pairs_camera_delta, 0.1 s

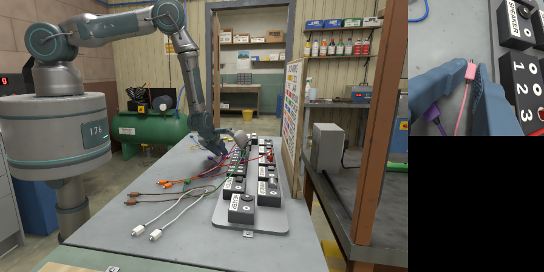R 91 74 1114, 43 52 74, 88 -8 -46, 15. Base. Camera 1237, -2 -97 -25

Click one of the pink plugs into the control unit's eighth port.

position x=-10 y=-15 z=-10 rotation rx=-1.3 ry=-2.2 rz=-1.4 grip=-15 | base forward=+0 left=+0 turn_left=+0.0
